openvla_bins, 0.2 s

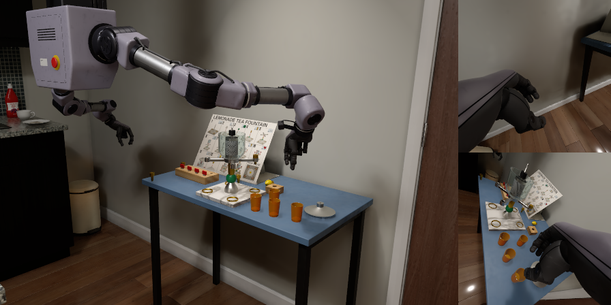R 208 37 1296, -6 96 26, -5 -27 96, 34, tips 14 22 125, 23 70 125, 5 71 125, -11 40 66, -27 38 60. L -578 -54 2162, 19 98 7, -65 17 -74, 38, tips 15 -20 125, 23 -73 126, 5 -74 125, -11 -40 66, -27 -37 60. Base. Camera 562, 1 -97 -24

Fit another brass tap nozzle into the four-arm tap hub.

128 128 128 128 128 128 90 128 128 128 128 128 128 128 128 128 128 128 128 128 128 128 128 128 128 128 128 128 101 128 128 128 128 128 128 128 128 128 128 128 128 128 128 128 133 84 128
